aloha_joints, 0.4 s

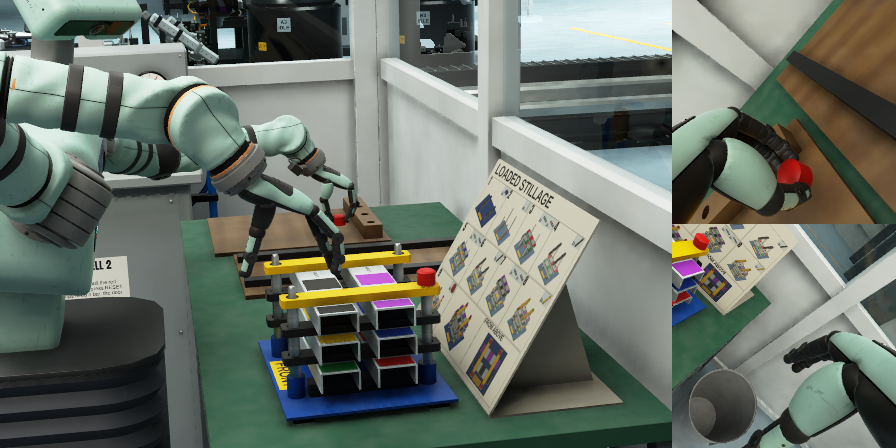R joints 63 146 -59 129 135 -47 17, 335 -444 280, -1 0 -100, 100 0 -1, 81, tips 13 -10 103, 18 89 104, 3 90 105. L joints 36 68 -12 58 95 -67 1, 562 586 61, 0 0 -100, -100 0 0, 19, tips 12 -22 104, 18 -53 105, 3 -53 105. Torso joints 226. Base. Camera 197 -1641 648, 15 95 -26, 99 -17 -3
[0.630, 1.183, -0.205, 1.015, 1.656, -1.171, 0.013, 0.23, 0.012, -0.022, 0.104, 0.018, -0.053, 0.105, 0.003, -0.053, 0.105, 1.101, 2.545, -1.035, 2.254, 2.348, -0.822, 0.299, 1.00, 0.013, -0.010, 0.103, 0.018, 0.089, 0.104, 0.003, 0.090, 0.105, 0.226, 0.000, 0.000, 0.000]

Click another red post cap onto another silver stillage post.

[0.477, 1.308, -0.207, 1.472, 1.603, -1.181, 0.390, 0.05, 0.014, -0.038, 0.100, 0.017, -0.043, 0.102, 0.004, -0.050, 0.104, 1.100, 2.544, -1.034, 2.253, 2.347, -0.822, 0.300, 1.00, 0.013, -0.010, 0.103, 0.018, 0.089, 0.104, 0.003, 0.090, 0.105, 0.226, 0.000, 0.000, 0.000]
